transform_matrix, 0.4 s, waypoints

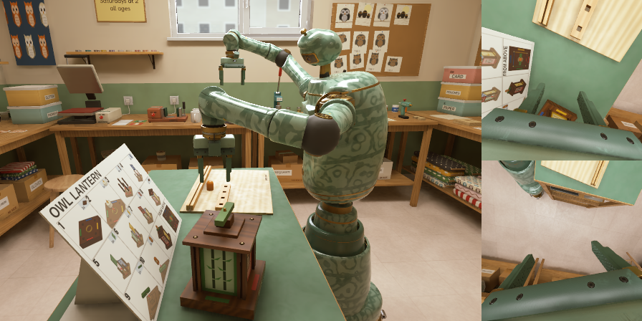R 504 -341 396, 1 2 -100, 82 57 2, 110. L 450 425 177, 1 0 -100, -98 -22 -1, 64. Base. Camera 289 1186 481, 11 -94 -31, -99 -11 0
right matrix: -0.574 0.819 0.009 0.504 0.819 0.574 0.015 -0.341 0.007 0.016 -1.000 0.396; gripper: 0.110
left matrix: 0.216 -0.976 0.008 0.450 -0.976 -0.216 0.005 0.425 -0.003 -0.009 -1.000 0.177; gripper: 0.064
base: 0.000 0.000 0.000

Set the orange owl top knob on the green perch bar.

right matrix: -0.574 0.819 0.009 0.504 0.819 0.574 0.016 -0.341 0.008 0.017 -1.000 0.396
left matrix: -0.339 -0.941 0.002 0.482 -0.941 0.339 -0.001 0.320 0.000 -0.002 -1.000 0.145; gripper: 0.041
